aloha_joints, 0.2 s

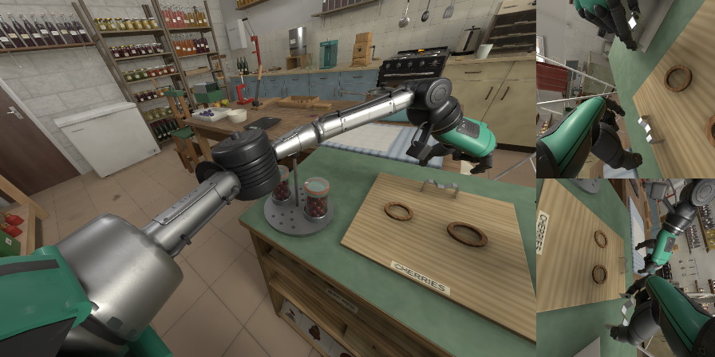R joints 139 67 -116 128 -115 60 -163, 538 -213 117, 33 -37 -87, 75 66 0, 40, tips 16 9 125, 15 84 125, 6 45 63, -10 42 56, -22 41 51. L joints 103 8 -78 56 92 -54 -56, 701 -87 102, 49 0 -87, 1 100 0, 51, tips 15 -1 124, 15 -92 125, 6 -43 74, -10 -40 66, -22 -39 60. Torso joints 148. Base. Camera 190 50 381, 64 51 -58, 53 -83 -14
[1.802, 0.144, -1.360, 0.970, 1.601, -0.947, -0.985, 0.54, 0.015, -0.001, 0.124, 0.015, -0.092, 0.125, 0.006, -0.043, 0.074, -0.010, -0.040, 0.066, -0.022, -0.039, 0.060, 2.427, 1.169, -2.018, 2.231, -2.012, 1.047, -2.836, 0.42, 0.016, 0.009, 0.125, 0.015, 0.084, 0.125, 0.006, 0.045, 0.063, -0.010, 0.042, 0.056, -0.022, 0.041, 0.051, 0.148, 0.000, 0.000, 0.000]

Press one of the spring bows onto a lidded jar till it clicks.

[1.770, 0.096, -1.374, 0.906, 1.600, -0.901, -1.017, 0.53, 0.015, -0.001, 0.124, 0.015, -0.092, 0.125, 0.006, -0.043, 0.074, -0.010, -0.040, 0.067, -0.021, -0.039, 0.060, 2.430, 1.208, -2.020, 2.222, -1.973, 1.006, -2.937, 0.26, 0.019, 0.050, 0.115, 0.019, 0.043, 0.115, 0.006, 0.045, 0.063, -0.010, 0.043, 0.056, -0.021, 0.041, 0.052, 0.149, 0.000, 0.000, 0.000]
